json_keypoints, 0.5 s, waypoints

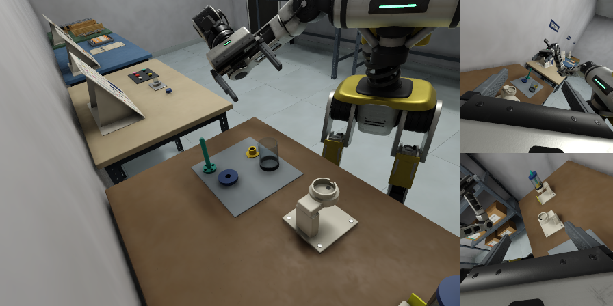R 395 -232 298, 37 79 -49, 75 -57 -34, 110. L 380 196 384, 14 -99 -7, -98 -15 13, 110. Base. Camera 892 49 545, -62 -49 -61, -52 84 -15
{"right": {"points": [350.2, -325.8, 357.3, 346.7, -194.4, 320.6, 443.6, -268.7, 275.9]}, "left": {"points": [363.5, 314.4, 392.9, 316.2, 186.4, 393.1, 443.7, 205.3, 375.7]}, "base": [0.0, 0.0, 0.000]}

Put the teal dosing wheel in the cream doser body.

{"right": {"points": [381.4, -296.3, 339.3, 392.1, -178.1, 271.8, 453.5, -282.4, 224.3]}, "left": {"points": [363.7, 314.7, 393.2, 316.3, 186.7, 393.5, 443.8, 205.5, 376.1]}}
